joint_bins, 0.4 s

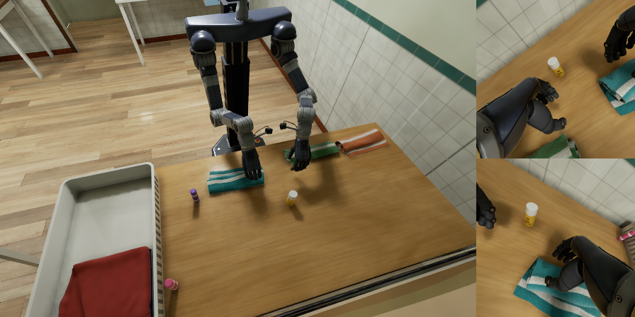R joints -6 45 -7 73 3 -85 23, 629 -93 897, -7 18 -98, 99 -11 -9, 46, tips 15 17 124, 21 77 125, 4 77 125, -13 77 121, -28 79 110. L joints 17 56 -47 70 35 -77 27, 632 83 899, -11 -16 -98, -99 11 9, 46, tips 15 -16 124, 21 -78 125, 4 -77 125, -13 -78 121, -28 -80 109. Torso joints 555. Base. Camera 1137 -310 1733, -58 15 -80, 26 97 -1

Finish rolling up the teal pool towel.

128 128 128 128 128 128 128 121 128 128 128 128 128 128 128 128 128 128 128 128 128 128 128 128 128 128 128 128 128 128 122 128 128 128 128 128 128 128 128 128 128 128 128 128 128 128 128 134 40 128
